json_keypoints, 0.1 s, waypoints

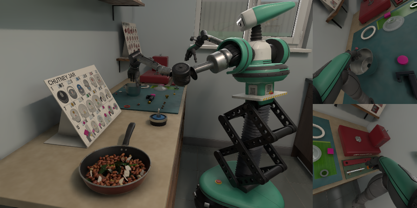R 591 3 1035, 0 0 -100, 100 0 0, 96, tips 15 -12 123, 21 106 124, 4 106 125, -13 107 122, -28 104 102. L 540 532 909, 0 -1 -100, -92 40 0, 96, tips 15 29 113, 21 -122 114, 4 -123 114, -12 -123 111, -29 -120 90. Base. Camera -696 1223 1244, 78 -54 -32, -56 -83 3
{"right": {"points": [591.3, 3.3, 1155.4, 533.3, 3.2, 1035.4, 649.3, 3.1, 1035.4], "thumb": [14.9, -12.0, 123.1], "index": [21.1, 105.6, 124.2], "middle": [4.0, 106.3, 125.3], "ring": [-12.5, 106.7, 121.6], "little": [-28.1, 104.3, 102.2]}, "left": {"points": [539.7, 532.6, 1028.6, 486.4, 555.0, 908.6, 592.7, 508.5, 908.7], "thumb": [15.1, 29.2, 113.5], "index": [21.0, -122.0, 113.7], "middle": [4.1, -122.5, 114.4], "ring": [-12.3, -123.3, 110.7], "little": [-28.9, -119.6, 89.7]}, "base": [0.0, 0.0, 0.000]}

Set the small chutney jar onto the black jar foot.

{"right": {"points": [590.9, 2.8, 1156.3, 533.0, 2.7, 1036.3, 649.0, 2.7, 1036.3]}, "left": {"points": [571.3, 522.4, 1030.2, 518.6, 545.4, 909.9, 624.6, 498.3, 910.4], "thumb": [15.2, 29.4, 113.3], "index": [21.0, -122.8, 113.9], "middle": [4.1, -122.9, 115.1], "ring": [-12.3, -124.5, 109.5], "little": [-28.7, -119.6, 89.7]}, "base": [0.0, -0.1, 0.000]}
